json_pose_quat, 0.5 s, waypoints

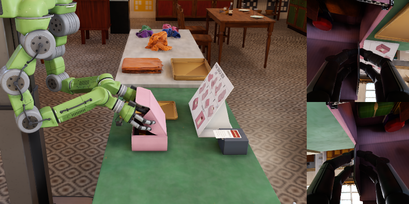R 504 -104 131, 87 -5 -49, 10 99 6, 0, tips 18 -10 147, 18 3 145, -18 8 146, -18 -6 146. L 502 115 129, 87 7 -49, -12 99 -6, 0, tips 18 8 146, 18 -5 146, -18 -6 147, -18 7 146. Base. Camera 513 -1435 797, 0 92 -39, 100 0 1
{"right": {"position": [0.504, -0.104, 0.131], "rotation": [0.503, 0.057, 0.862, 0.002], "gripper": 0.000, "thumb": [0.018, -0.010, 0.147], "index": [0.018, 0.003, 0.145], "middle": [-0.018, 0.008, 0.146], "ring": [-0.018, -0.006, 0.146]}, "left": {"position": [0.502, 0.115, 0.129], "rotation": [0.504, -0.066, 0.861, 0.002], "gripper": 0.000, "thumb": [0.018, 0.008, 0.146], "index": [0.018, -0.005, 0.146], "middle": [-0.018, -0.006, 0.147], "ring": [-0.018, 0.007, 0.146]}, "base": [0.000, 0.000, 0.000]}

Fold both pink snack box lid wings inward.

{"right": {"position": [0.500, -0.106, 0.127], "rotation": [0.528, 0.042, 0.848, 0.006], "thumb": [0.018, 0.008, 0.138], "index": [0.018, -0.015, 0.135], "middle": [-0.018, -0.014, 0.135], "ring": [-0.018, 0.012, 0.136]}, "left": {"position": [0.498, 0.115, 0.125], "rotation": [0.528, -0.049, 0.848, 0.002], "thumb": [0.018, -0.008, 0.138], "index": [0.018, 0.013, 0.135], "middle": [-0.018, 0.018, 0.134], "ring": [-0.018, -0.013, 0.135]}}
